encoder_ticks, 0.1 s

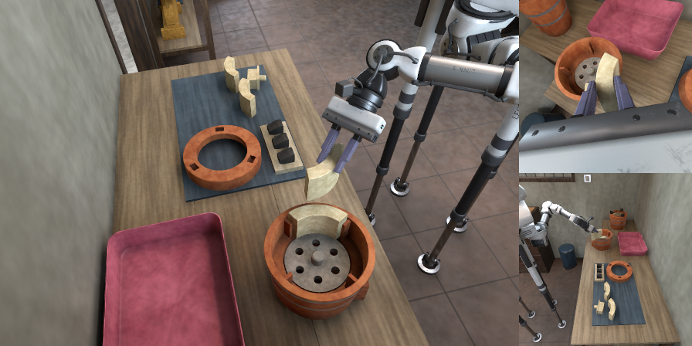R joints -63 107 79 137 119 79 -89, 718 -33 260, 75 7 -66, 11 -99 1, 30. Torso joints 594. Base. Camera 1158 250 834, -43 -49 -76, -71 70 -5
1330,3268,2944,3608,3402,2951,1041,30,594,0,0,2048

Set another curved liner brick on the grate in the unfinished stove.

1342,3277,2969,3536,3404,3044,967,0,595,0,0,2048
